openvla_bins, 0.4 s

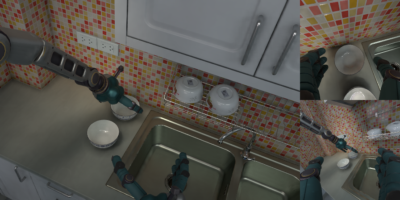R 0 222 988, -20 -65 73, 92 12 36, 202, tips 0 -119 232, 37 116 235, 0 116 235, -37 116 235. L -136 -5 1425, 32 25 91, 76 50 -40, 182, tips 0 107 232, 37 -104 234, 0 -104 234, -37 -104 234. Camera 1156, 8 -70 -71

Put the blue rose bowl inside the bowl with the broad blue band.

128 128 128 128 128 128 255 128 128 128 128 128 128 128 128 128 128 128 128 131 148 157 127 128 127 231 128 128 128 128 128 128 128 128 128 128 128 128
